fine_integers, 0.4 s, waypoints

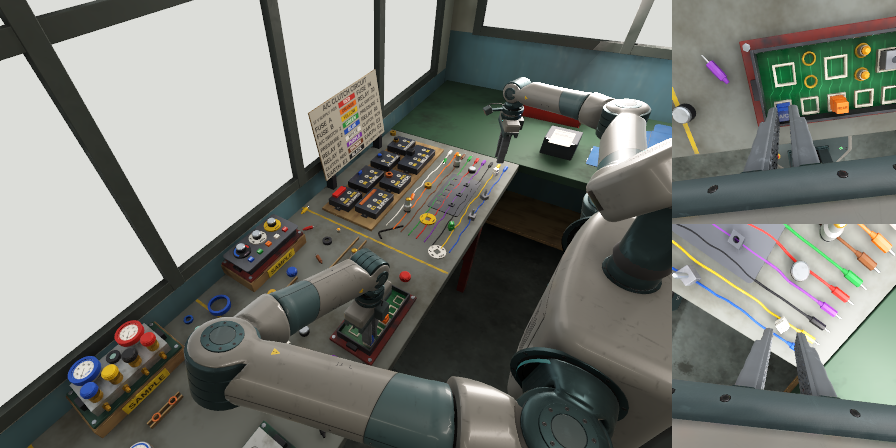R 420 -813 81, 0 0 -100, 44 -90 0, 30. L 437 76 53, 0 0 -100, 0 -100 0, 14. Camera 166 483 907, 47 -56 -69, -81 -59 -7
41984,-81333,8092,-30573,-7067,25,2971,43699,7551,5318,-31407,17,23,1374

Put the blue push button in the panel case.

42009,-80952,7822,-31301,2977,4,2971,43672,7535,5073,-31413,-3,10,0
